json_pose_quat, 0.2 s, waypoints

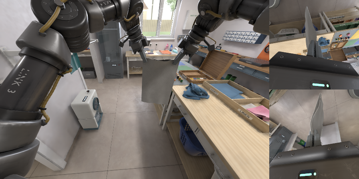R 672 -85 1292, 23 37 -90, -97 0 -25, 3. L 672 84 1292, 23 -38 -90, 97 0 24, 3. Base. Camera 135 20 1450, 80 19 -57, 23 -97 0
{"right": {"position": [0.672, -0.085, 1.292], "rotation": [0.219, -0.706, 0.672, 0.046], "gripper": 0.003}, "left": {"position": [0.672, 0.084, 1.292], "rotation": [0.219, 0.706, 0.672, -0.049], "gripper": 0.003}, "base": [0.000, 0.000, 0.000]}

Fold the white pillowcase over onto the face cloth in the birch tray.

{"right": {"position": [0.673, -0.085, 1.292], "rotation": [0.218, -0.707, 0.672, 0.046], "gripper": 0.000}, "left": {"position": [0.673, 0.084, 1.292], "rotation": [0.218, 0.705, 0.673, -0.049], "gripper": 0.000}, "base": [0.052, 0.000, 0.001]}
